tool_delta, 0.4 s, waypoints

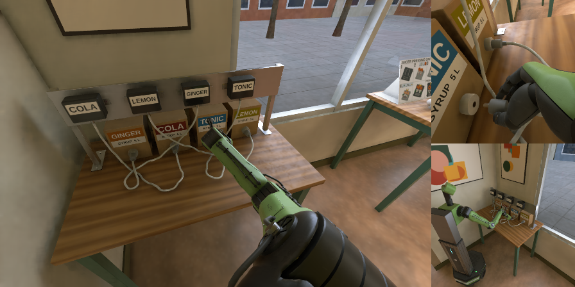R 10 571 663, -39 71 59, 92 30 25, 21, tips 15 27 124, 24 64 125, 6 64 125, -10 43 56. Base. Head -46 40. Camera 631, 0 65 76, 100 0 0

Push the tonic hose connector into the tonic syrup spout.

R507500510501498501485t504534486i497482494m500482492r500500500 B500500500 E500500
